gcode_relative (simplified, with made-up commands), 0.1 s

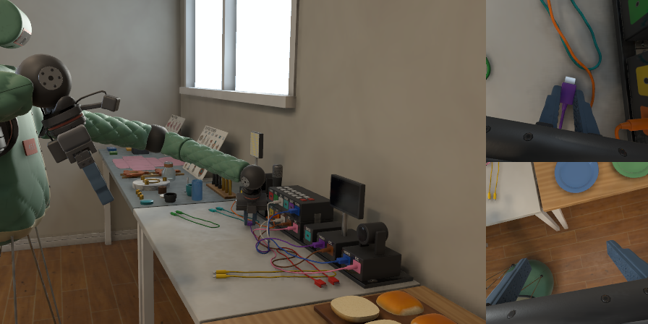R 395 -525 352, 41 8 -91, 20 -98 0, 110. L 828 315 23, 4 42 -91, 99 -11 0, 19. Base. Camera 498 -1392 549, 17 97 -17, 99 -17 2

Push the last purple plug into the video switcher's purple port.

T2 G91 G1 X-0.2 Y-0.3 Z16.9 A0.0 B0.0 C0.0 S0.0
